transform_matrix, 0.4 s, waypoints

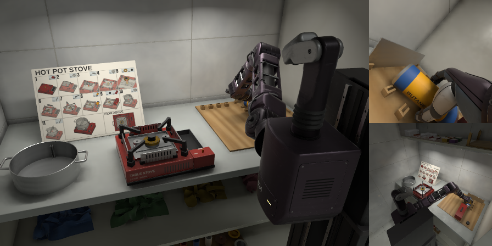R -124 -695 38, -37 -18 -91, -82 -40 41, 64, tips 13 1 105, 20 78 105, 6 78 105, -8 34 55, -18 32 50. Base. Camera 407 556 643, -13 -87 -47, -99 14 1
matrix: 0.441 -0.818 -0.370 -0.124 -0.897 -0.402 -0.182 -0.695 0.000 0.412 -0.911 0.038; gripper: 0.064; thumb: 0.013 0.001 0.105; index: 0.020 0.078 0.105; middle: 0.006 0.078 0.105; ring: -0.008 0.034 0.055; little: -0.018 0.032 0.050
base: 0.000 0.000 0.000

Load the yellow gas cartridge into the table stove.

matrix: 0.440 -0.819 -0.369 -0.124 -0.898 -0.402 -0.180 -0.696 -0.001 0.410 -0.912 0.037; gripper: 0.053; thumb: 0.013 0.008 0.105; index: 0.020 0.069 0.105; middle: 0.006 0.069 0.105; ring: -0.008 0.034 0.056
base: 0.000 0.000 0.001
